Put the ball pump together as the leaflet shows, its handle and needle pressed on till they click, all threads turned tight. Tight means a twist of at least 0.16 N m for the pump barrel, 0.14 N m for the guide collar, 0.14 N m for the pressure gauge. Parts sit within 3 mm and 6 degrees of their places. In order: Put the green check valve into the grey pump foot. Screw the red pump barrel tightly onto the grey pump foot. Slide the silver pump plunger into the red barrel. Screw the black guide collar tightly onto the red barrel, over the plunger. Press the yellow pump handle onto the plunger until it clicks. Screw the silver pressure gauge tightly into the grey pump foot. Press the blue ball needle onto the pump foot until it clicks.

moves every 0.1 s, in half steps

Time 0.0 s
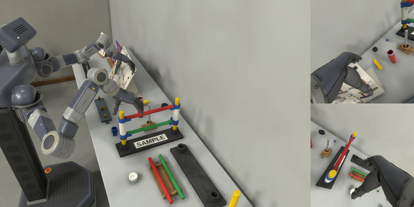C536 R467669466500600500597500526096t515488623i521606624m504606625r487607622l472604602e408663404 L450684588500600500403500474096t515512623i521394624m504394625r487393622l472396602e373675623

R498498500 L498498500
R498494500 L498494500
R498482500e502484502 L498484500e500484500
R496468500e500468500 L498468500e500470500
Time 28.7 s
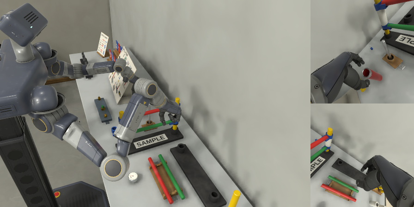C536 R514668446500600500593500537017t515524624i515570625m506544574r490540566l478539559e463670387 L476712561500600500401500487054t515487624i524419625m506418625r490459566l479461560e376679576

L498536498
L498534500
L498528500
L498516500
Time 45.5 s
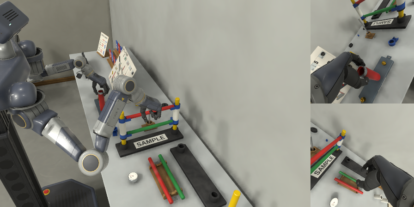C536 R494668451500600500593500537017t515524624i515570625m506544574r490540566l478539559e444670391 L412715571500600500400500507036t515479624i524429625m506428625r490460566l479461559e311683570

L500496498500486500500t500496500i500505500m500504500
Lt500501500i500505500m500504500
L498500498500500500500i500499500m500504500
Lt500493499i500503499m500501500
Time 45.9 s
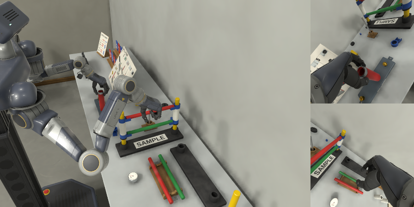C536 R495668451500600500593500537017t515524624i515570625m506544574r490540566l478539559e444670391 L412715570500600500400500505034t515481624i524431626m506432625r490460566l479461559e311684570

L496500498500508500500t501482496i499508498m500505498r500499498l500500498
L496500498500542502500t502475494i499512497m499509497r500500497
L498500500500576500500t502481496i499509498m499508497r500500497l501500497
L500500500500590500500i498510498r500500497
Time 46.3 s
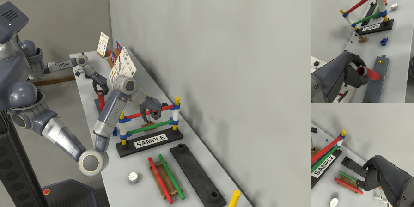C536 R495668451500600500593500537017t515524624i515570625m506544574r490540566l478539559e444670391 L411715571499600500409499542029t518476624i524432625m505432625r490460563l479461557e313680574

L500498498500584500500t499481495i498511497m501508497r500500497l501499498
L500498496498552498500t496479494i498513496m501509497r500500497l500500498e534480528
Lt494476493i499514496m501510497r500500497l500500498
Lt493475492l500500498
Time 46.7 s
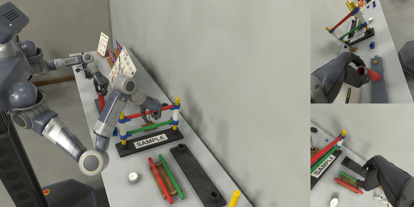C536 R495668452500600500593500537017t515524624i515570625m506544574r490540566l478539559e444670391 L411715570500600499426500568028t521477624i524433625m506433625r490460559l479460554e320676580

Lt492475492i499512496r500499497l500499498
Lt494483496i499509498m500506498r500499499l500500499
Lt498495499i499503499m500502499r500500501l500500501
Lt500501500i500499500m500499500
Lt500502500i500498500m500498500
Lt500503500i500496500m500496500
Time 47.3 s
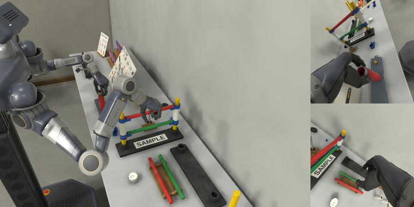C536 R495668451500600500593500537017t515524624i515570625m506544574r490540566l478539559e444670391 L412715570500600499426500568032t522479625i524432625m506432625r490460559l478460554e320676580

Lt499504500i500495500m500495500
Lt496508500i500491500m500491500r500500502l501501502
Lt495505500r500500504l501501504
Lt495502500i500495500r500500504
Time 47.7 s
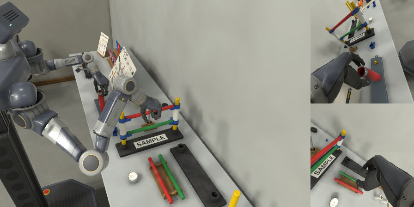C536 R495668451500600500593500537017t515524624i515570625m506544574r490540566l478539559e444670391 L412715570500600499426500568048t519486625i524423625m506423625r490460561l479461556e320675580

Lr500499503l500500503
Lr500500502
Lr500500502l500500502
Lt499500500
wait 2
